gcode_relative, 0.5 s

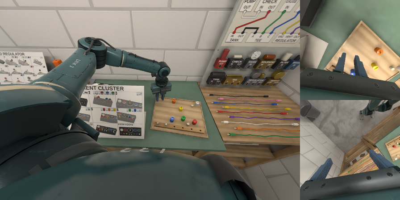R 314 -475 445, 0 0 -100, 0 100 0, 110. L 521 221 102, 0 0 -100, 73 -69 1, 25. Base. Head 31 47. Camera 98 41 580, 58 35 -73, 52 -86 0

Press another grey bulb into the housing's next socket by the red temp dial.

T2 G91 G1 X-78.6 Y-80.1 Z-20.1
